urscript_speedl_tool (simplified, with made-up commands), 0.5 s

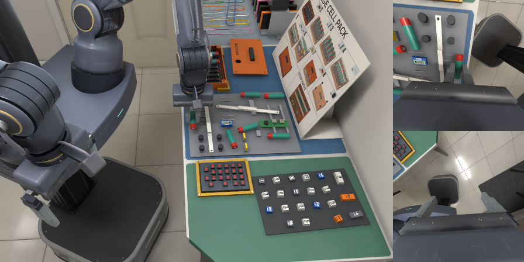R -210 500 275, 0 100 0, -40 0 -92, 110. L -6 730 647, 0 100 -1, -100 0 -4, 17. Base. Camera 777, 1 77 63, 100 -1 0

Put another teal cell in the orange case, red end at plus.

right: speedl(in_tool([0.000, -0.001, 0.000, 0.00, 0.00, 0.00]), a=5)
right: rq_move(0)
left: speedl(in_tool([-0.217, -0.071, -0.026, 0.02, 0.00, -1.35]), a=5)
left: rq_move(255)
set_base([0.000, 0.000, 0.000])
